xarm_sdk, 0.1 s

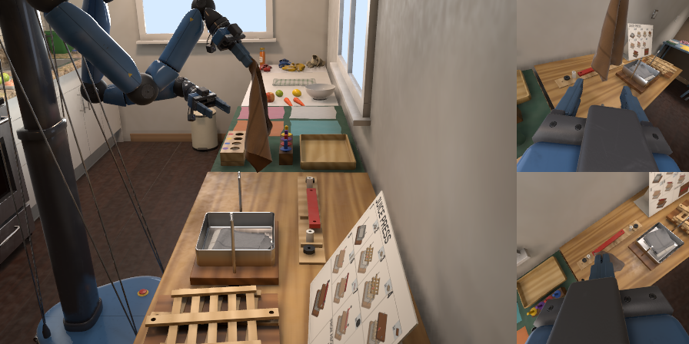R 582 -32 461, 62 -37 -69, -51 -86 0, 2. L 463 118 263, 68 -69 -24, -71 -70 0, 70. Base. Camera 649 -1468 709, -3 92 -40, 100 2 -3
right.set_servo_cartesian([581.8, -32.0, 460.7, 180.0, -46.0, -30.5])
right.set_gripper_position(17)
left.set_servo_cartesian([462.6, 118.4, 263.2, -179.9, -75.8, -45.6])
left.set_gripper_position(636)
base.move(0.0, 0.0, 0.0)

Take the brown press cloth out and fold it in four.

right.set_servo_cartesian([581.8, -31.9, 460.7, 180.0, -46.0, -30.5])
right.set_gripper_position(3)
left.set_servo_cartesian([462.6, 118.6, 263.4, -179.9, -75.8, -45.6])
base.move(-0.1, -0.1, 0.0)
